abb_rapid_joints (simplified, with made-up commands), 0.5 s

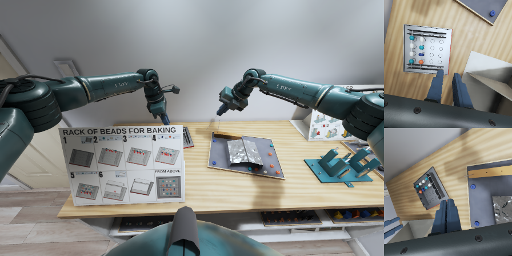R joints 90 34 -94 67 -75 59 38, 637 -154 206, 28 41 -87, -9 -89 -45, 1. L joints 95 17 -106 57 -69 72 -50, 601 88 183, 2 -21 -98, -100 -7 0, 18. Torso joints 485. Base. Camera 114 -3 571, 76 -3 -65, -4 -100 0
T_ROB_R: MoveAbsJ [89.6,34.2,-93.8,67.1,-75.4,59.0,37.6], v10, fine, tool0;
T_ROB_R: g_MoveTo 0.9;
T_ROB_L: MoveAbsJ [94.9,16.8,-105.8,56.5,-68.6,72.5,-49.9], v10, fine, tool0;
T_ROB_L: g_MoveTo 17.9;
Set_torso [484.7];
Set_base [0.0,0.0,0.0];

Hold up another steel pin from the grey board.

T_ROB_R: MoveAbsJ [79.1,38.1,-84.2,71.4,-62.6,51.3,31.0], v150, fine, tool0;
T_ROB_R: g_MoveTo 0.0;
Set_base [0.0,-0.2,0.0];
